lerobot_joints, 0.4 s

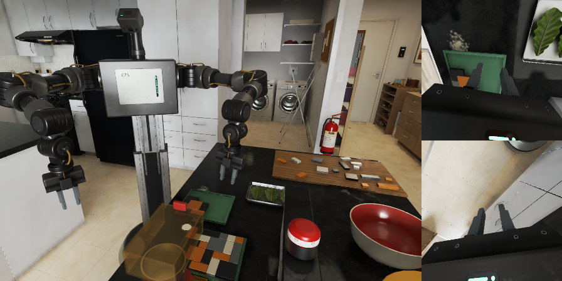R joints 93 23 -111 79 -71 6 120, 589 -224 1012, 0 0 -100, -45 90 0, 30. L joints 90 43 -107 89 -72 7 97, 531 341 1008, -7 -10 -99, 63 77 -12, 38. Torso joints 881. Base. Camera 1329 118 1496, -92 18 -36, 19 98 0
{"right_j1.pos": 92.7, "right_j2.pos": 23.0, "right_j3.pos": -111.3, "right_j4.pos": 79.1, "right_j5.pos": -70.5, "right_j6.pos": 6.3, "right_j7.pos": 120.2, "right_grip.pos": 27, "left_j1.pos": 90.4, "left_j2.pos": 43.4, "left_j3.pos": -107.0, "left_j4.pos": 89.2, "left_j5.pos": -71.9, "left_j6.pos": 7.2, "left_j7.pos": 96.8, "left_grip.pos": 34, "t1.pos": 880.8, "forward.pos": 0.0, "left.pos": 0.0, "turn_left.pos": 0.0}

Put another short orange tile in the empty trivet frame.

{"right_j1.pos": 91.9, "right_j2.pos": 23.0, "right_j3.pos": -110.8, "right_j4.pos": 78.6, "right_j5.pos": -70.7, "right_j6.pos": 5.7, "right_j7.pos": 119.8, "right_grip.pos": 27, "left_j1.pos": 92.6, "left_j2.pos": 56.1, "left_j3.pos": -110.5, "left_j4.pos": 94.3, "left_j5.pos": -71.9, "left_j6.pos": 3.9, "left_j7.pos": 81.2, "left_grip.pos": 34, "t1.pos": 885.3, "forward.pos": 0.0, "left.pos": 0.0, "turn_left.pos": 0.0}
